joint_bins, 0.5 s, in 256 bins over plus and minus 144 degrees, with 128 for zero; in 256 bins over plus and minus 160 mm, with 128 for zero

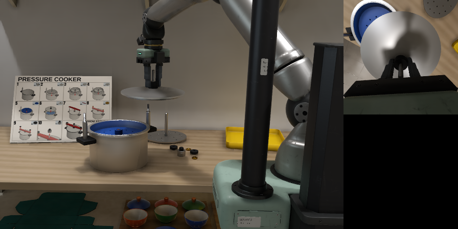R joints -56 35 -21 76 13 71 -6, 481 401 295, 0 0 -100, 64 -77 0, 33. Torso joints 580. Base. Camera -830 323 498, 97 1 -23, 1 -100 2

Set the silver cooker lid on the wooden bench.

134 120 127 145 126 119 119 54 128 128 128 128
